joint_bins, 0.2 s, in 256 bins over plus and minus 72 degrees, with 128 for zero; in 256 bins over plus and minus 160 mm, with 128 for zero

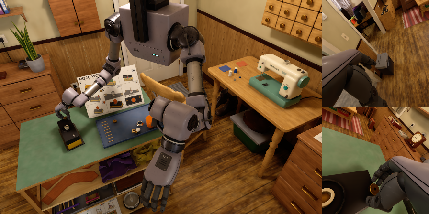R joints -9 24 88 -13 -69 79, 371 -520 96, -1 0 -100, 35 -94 0, 35, tips 15 22 124, 23 72 125, 5 71 125, -12 42 59, -27 39 53. L joints 41 28 99 29 -102 5, 592 425 470, 0 0 -100, -100 0 0, 96, tips 15 12 123, 26 -105 124, 5 -106 125, -16 -106 122, -40 -102 103. Torso joints 735. Base. Camera 840 642 1050, -61 -46 -65, -57 82 -5

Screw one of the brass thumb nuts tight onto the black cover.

118 138 133 146 155 94 102 128 128 128 128 128 128 128 128 128 128 127 130 127 128 130 128 128 128 128 128 128 255 128 128 128 128 128 128 128 128 128 128 128 128 128 128 128 128 128 128 128
